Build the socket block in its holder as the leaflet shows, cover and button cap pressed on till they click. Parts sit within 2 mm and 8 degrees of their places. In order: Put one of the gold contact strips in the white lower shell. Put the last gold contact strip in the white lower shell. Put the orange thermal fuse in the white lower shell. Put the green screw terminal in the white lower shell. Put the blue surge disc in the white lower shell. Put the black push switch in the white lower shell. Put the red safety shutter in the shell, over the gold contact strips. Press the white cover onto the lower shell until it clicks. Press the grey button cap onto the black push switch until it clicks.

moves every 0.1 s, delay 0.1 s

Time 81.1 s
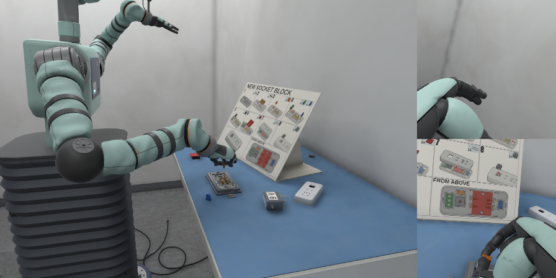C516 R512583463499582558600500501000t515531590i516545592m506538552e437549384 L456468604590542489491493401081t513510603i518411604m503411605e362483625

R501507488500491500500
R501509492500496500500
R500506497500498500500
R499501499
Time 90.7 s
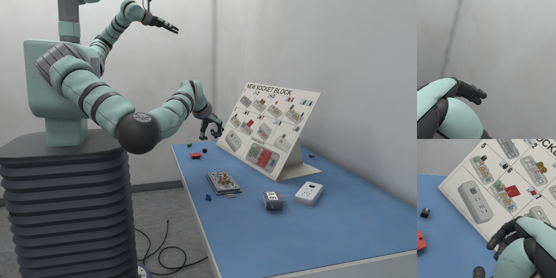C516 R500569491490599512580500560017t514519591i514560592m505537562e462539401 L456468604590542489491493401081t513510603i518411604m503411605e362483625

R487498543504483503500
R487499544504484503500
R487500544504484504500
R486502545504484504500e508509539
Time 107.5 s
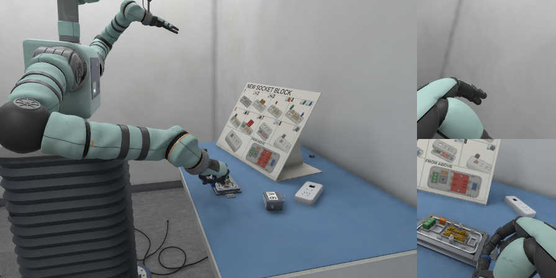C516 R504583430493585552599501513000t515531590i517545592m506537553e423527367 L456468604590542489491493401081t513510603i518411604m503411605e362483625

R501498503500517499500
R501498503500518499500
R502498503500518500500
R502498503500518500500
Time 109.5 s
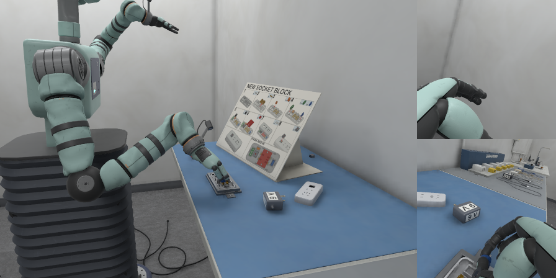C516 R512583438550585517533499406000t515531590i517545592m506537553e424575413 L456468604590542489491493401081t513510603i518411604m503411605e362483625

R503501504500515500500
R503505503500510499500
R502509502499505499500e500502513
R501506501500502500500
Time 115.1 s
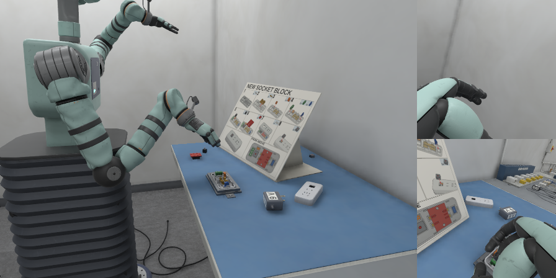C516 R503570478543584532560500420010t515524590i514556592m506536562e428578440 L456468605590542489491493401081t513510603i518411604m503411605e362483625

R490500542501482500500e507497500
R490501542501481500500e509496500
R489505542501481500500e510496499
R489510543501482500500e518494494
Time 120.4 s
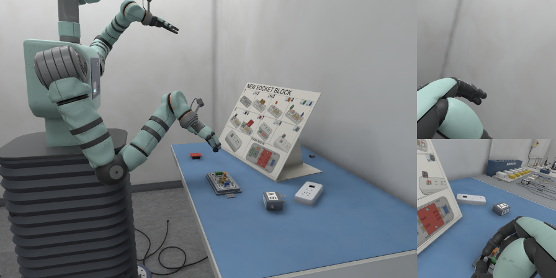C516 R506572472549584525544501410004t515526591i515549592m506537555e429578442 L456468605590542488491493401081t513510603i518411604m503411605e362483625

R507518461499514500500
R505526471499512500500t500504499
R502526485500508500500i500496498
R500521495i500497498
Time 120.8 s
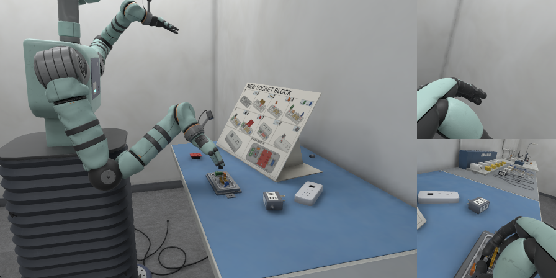C516 R510581456552584514525501403004t515526591i515548592m506537555e427579436 L456468604590542489491493401081t513510603i518411604m503411605e362483625

R499510499t500504498m500500501
R499502499
Rm500500502
hold
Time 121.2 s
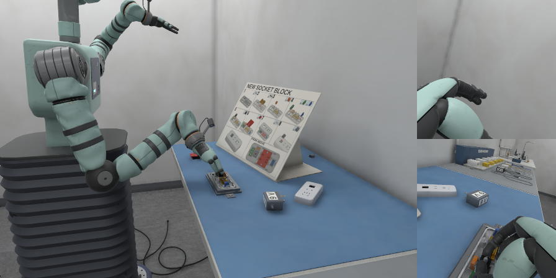C516 R510586456552584513524501403004t515526591i515549592m506537556e425579434 L456468605590542489491493401081t513510603i518411604m503411605e362483625

R499499499500501499500
hold
R498499499
R498500499499500500500
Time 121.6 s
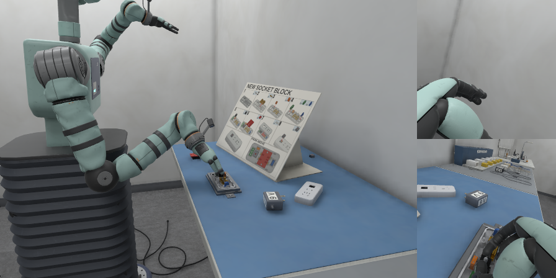C516 R510586456553584513523500403004t515526591i515549592m506537557e425579434 L456468605590542489491493401081t513510603i518411604m503411605e362483625

R499501499e502499496
R499501499
R499501499
hold
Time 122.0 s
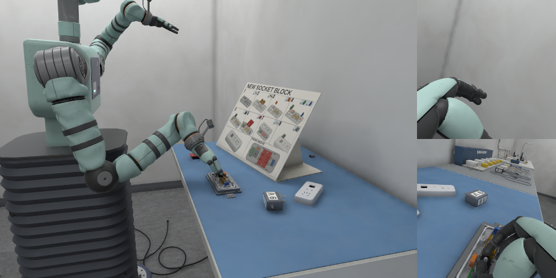C516 R509587456553584512523499403004t515526591i515549592m506537557e425579433 L456468605590542489491493401081t513510603i518411604m503411605e362483625

hold
R500499499
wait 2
Rt500502499i500498499
Rt500500501i500499500
Rt500499500i500501500
Rt500498500i500502500
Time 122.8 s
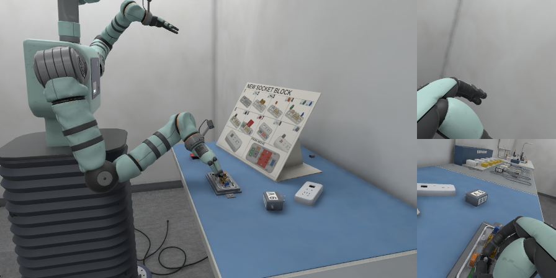C516 R509587456553584512523500403004t515526591i515549592m506537557e425579433 L456468605590542489491493401081t513510603i518411604m503411605e362483625

Rt500497500i500503500
Rt500496500i500504500
Rt499495500i499504500
Rt499495500
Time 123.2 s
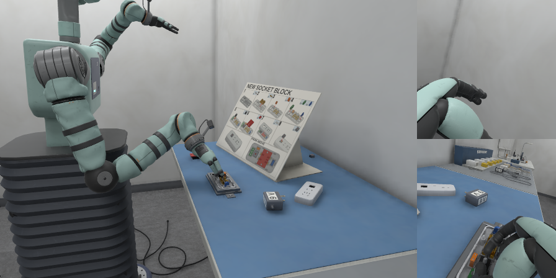C516 R509587456553584512523500403008t515523591i515552592m506537557e425579433 L456468605590542489491493401081t513510603i518411604m503411605e362483625

hold
hold
R499495499t500499500
R499488499
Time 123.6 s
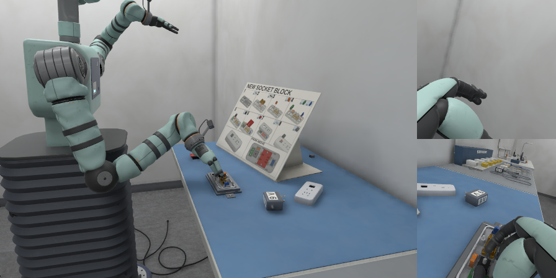C516 R509587456553584512523500403013t514520591i514554592m506537557e425579433 L456468605590542489491493401081t513510603i518411604m503411605e362483625

R494484498t500503500i500501500m500500502
R486485497t500504500m500500504
R486490496
R493495497m500500503
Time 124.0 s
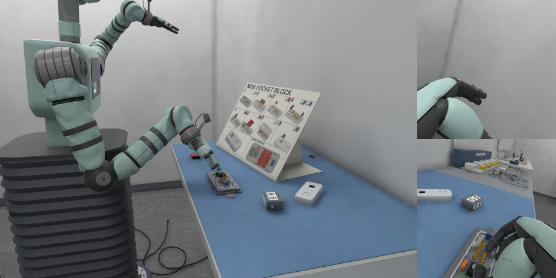C516 R506581455553584512523500403011t514522591i514555592m506537559e423579435 L456468605590542489491493401081t513510603i518411604m503411605e362483625

hold
hold
Rm499500501
hold
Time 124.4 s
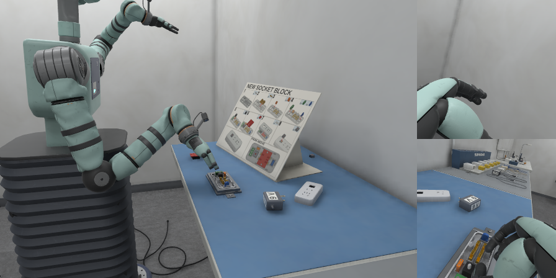C516 R505581455553584512523500403010t514523591i514555592m506537561e422580435 L456468605590542489491493401081t513510603i518411604m503411605e362483625

Rt501499501i500501501
Rt501494507i499508508
Rt500482513i498520513
Rt500473512i498527510
Rt499474506i500524504
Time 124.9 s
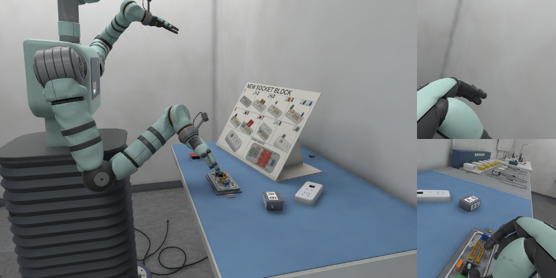C516 R505581455553584512523500403027t515513601i513569603m505537562e422580435 L456468605590542489491493401081t513510603i518411604m503411605e362483625

Rt498483501i500515499
Rt498491499
Rt499496499
hold
R499495500501498499500t500509501i500495502
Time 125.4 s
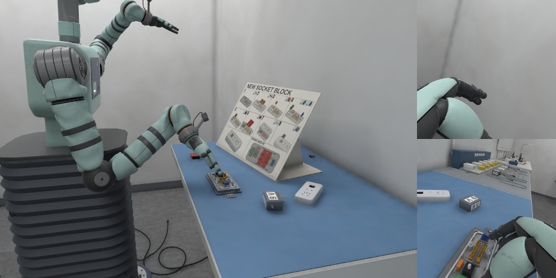C516 R505581455553584512523500403060t513490604i512589604m505537562e422580435 L456468605590542489491493401081t513510603i518411604m503411605e362483625

R498488500501494499500t500515501i500489502e503499492
R496485504500489500500t500515501i500489502
R493485511500486499500t500510500i500488500
R491487517500484499500i500491500
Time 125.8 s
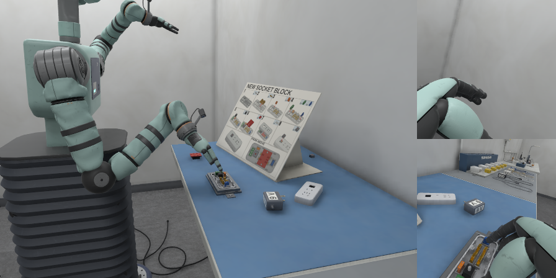C516 R504577456552584517532500405043t513503605i513580606m505537562e423580433 L456468605590542489491493401081t513510603i518411604m503411605e362483625

R490491519500482499500t500504500i500499500
R490495520501481499500t500509499i500496500m501500498e501497481
R490497519501482499500t500499500i500502500m501500500e502496479
R490498519501482499500t500501500i500496500e502495480
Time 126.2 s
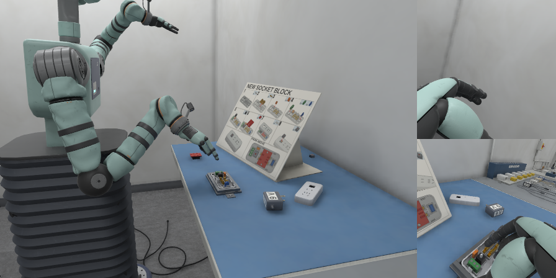C516 R500573465547583531556499417033t513509605i513573606m505537562e423579427 L456468605590542488491493401081t513510603i518411604m503411605e362483625

R491498519502482500500t500496500i500500499m500500501e504494480
R491499518502482500500t500501500
R491499517501482499500t500499500i500499500
R491500518501482499500t500499500i500499500
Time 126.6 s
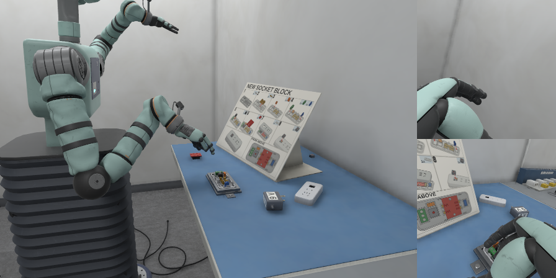C516 R495573475537582544576500435032t513509604i513571605m506537562e425577418 L456468605590542489491493401081t513510603i518411604m503411605e362483625

R491500518501482500500
R491500518501482500500e511489480
R491501518502481500500
R491502518502481500500
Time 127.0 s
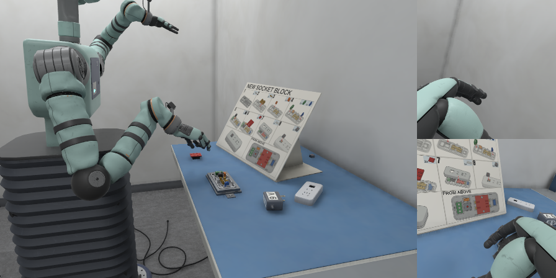C516 R491573483525581553591499459032t513508604i513570605m505537562e428573411 L456468605590542489491493401081t513510603i518411604m503411605e362483625

R491503519501482500500
R491504520501482500500
R491505520502482500500
R491507520502482500500
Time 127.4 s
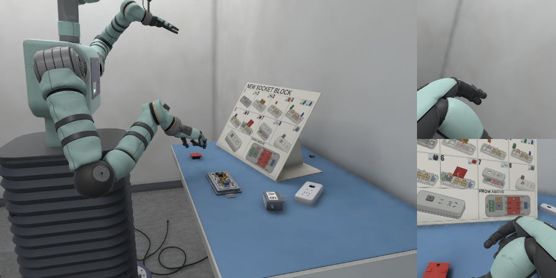C516 R486575492509580559599500486032t513508604i513570605m505537562e433568405 L456468604590542489491493401081t513510603i518411604m503411605e362483625

R491508520501483500500e514490494
R492508518501485500500e513492497
R494507514501488500500
R496505509501492500500
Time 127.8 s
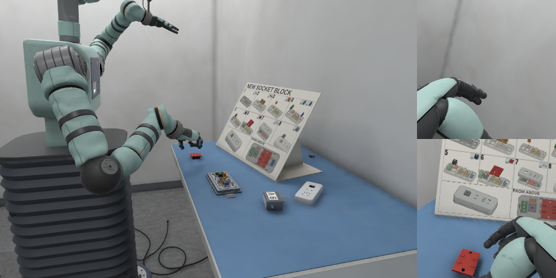C516 R482579501494580560599500511032t513508604i513570605m505537562e438565404 L456468604590542489491493401081t513510603i518411604m503411605e362483625

R498502503
hold
R499498499
hold
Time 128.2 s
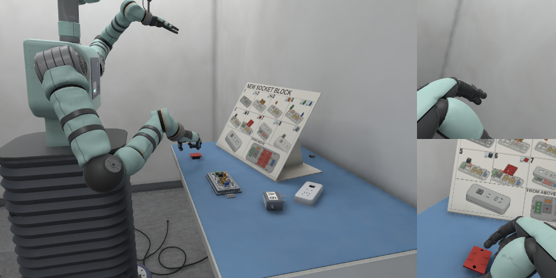C516 R480581504489579560598500518032t513508604i513570605m505537562e439564404 L456468604590542489491493401081t513510603i518411604m503411605e362483625

R503500501
R508502505500499500500
R511506507501498501500
R511512506501497501500
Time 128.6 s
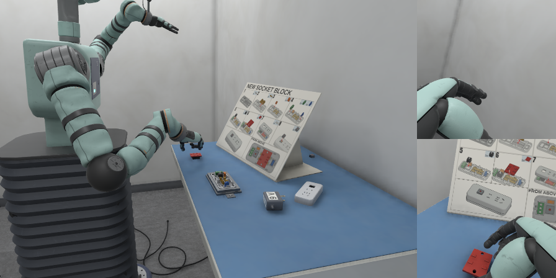C516 R483582506488579560598500519032t513508604i513570605m505537562e441564405 L456468604590542489491493401081t513510603i518411604m503411605e362483625

R508513504
R503511501
R499507499
hold
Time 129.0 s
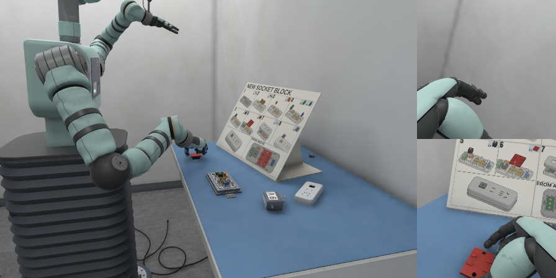C516 R486588508486578560598501522032t513508604i513570605m505537562e442564407 L456468605590542489491493401081t513510603i518411604m503411605e362483625

R499500499
Rt500503500i500497500
Rt500505500i500495500
Ri500495500
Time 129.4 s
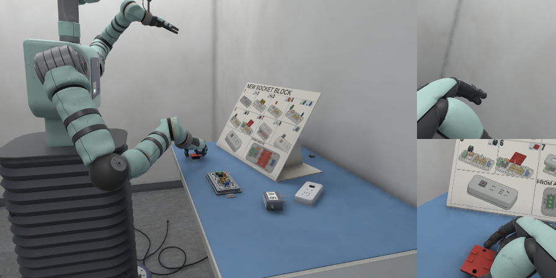C516 R486588507486578560598500521031t513509604i513569605m505537562e441565407 L456468604590542489491493401081t513510603i518411604m503411605e362483625

Rt500505500i500495500
Rt500504500i500495500
Rt500504500i500498500
Rt500503500i500497500
Rt500507499i501493499m500500498
Rt500510498i501489498m500500497
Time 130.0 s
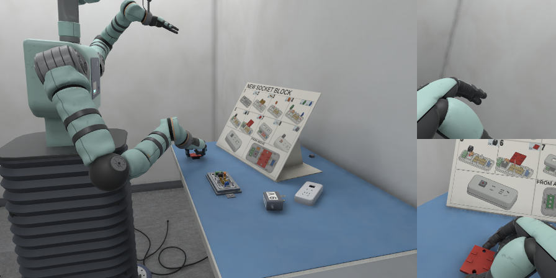C516 R486588507486578560598500521024t513514605i512564605m505537562e441565407 L456468604590542489491493401081t513510603i518411604m503411605e362483625

R499496499
R499493499t501512498i501488498m500500497
R500490499
R500487499m500500497
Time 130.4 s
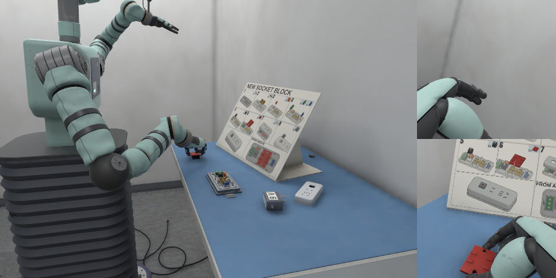C516 R486587507486578560598501521023t513514604i512563605m505537558e442564407 L456468604590542489491493401081t513510603i518411604m503411605e362483625

R499485500
R499485500
R499489499m500500498
hold
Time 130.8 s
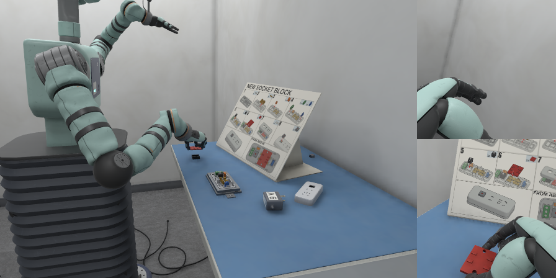C516 R486581508486578560598500521023t513514604i512563605m505537556e444563407 L456468605590542489491493401081t513510603i518411604m503411605e362483625

hold
Rm500500498
R500497499
R501488497
R502479491
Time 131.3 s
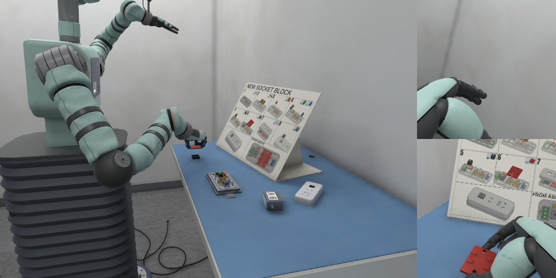C516 R486580507486578560598500521023t513514604i512563605m506537553e444563407 L456468604590542489491493401081t513510603i518411604m503411605e362483625

R507479477500499500500
R513483463
R517489455500499500500e497469461
R518495452e492468461
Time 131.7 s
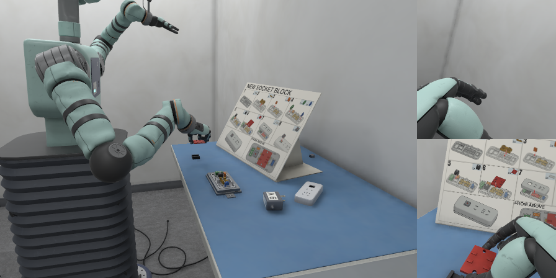C516 R491572496486579560597500522023t513514604i512563605m506537553e446555398 L456468605590542488490493401081t513510603i518411604m503411605e362483625

R518498452500499500500
R518499452
R518499452
R517500452500499500500
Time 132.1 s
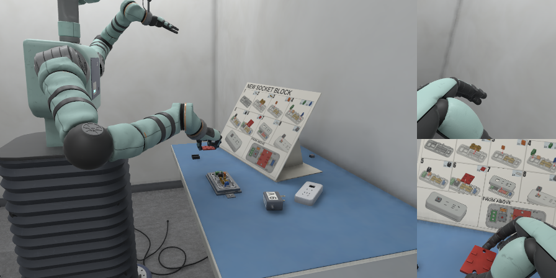C516 R500572474485579560597501524023t513514604i512563605m506537553e443541382 L456468604590542488490493401081t513510603i518411604m503411605e362483625

R517501453
R518503454
R516511458500499500500
R512519466
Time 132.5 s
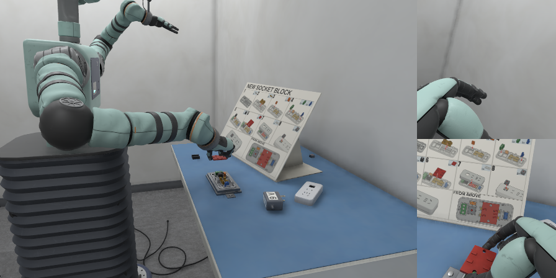C516 R508573454484578560597501525023t513514604i512563605m506537553e439528374 L456468604590542489490493401081t513510603i518411604m503411605e362483625

R506522480
R502520493
R499511499
hold
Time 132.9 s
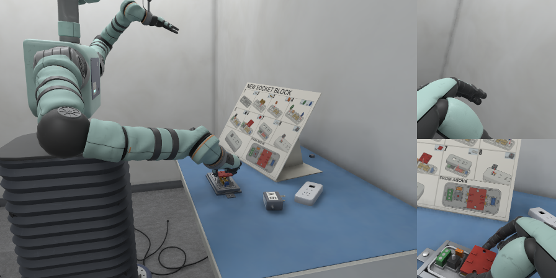C516 R511583447484578560597501525023t513514604i512563605m506537553e437532374 L456468604590542489491493401081t513510603i518411604m503411605e362483625

hold
R499499500
hold
hold
R499499501500499499500
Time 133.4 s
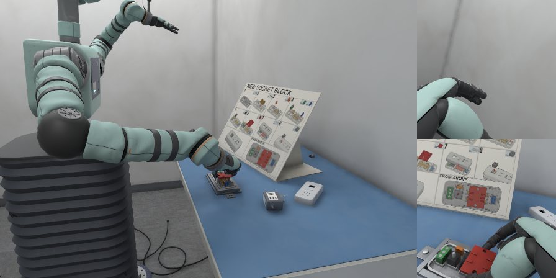C516 R511583447484578560597501525023t513514604i512563605m506537553e436532374 L456468604590542489491493401081t513510603i518411604m503411605e362483625

R498500502
R498501501499500499500
R499501501
R499501500500500500500
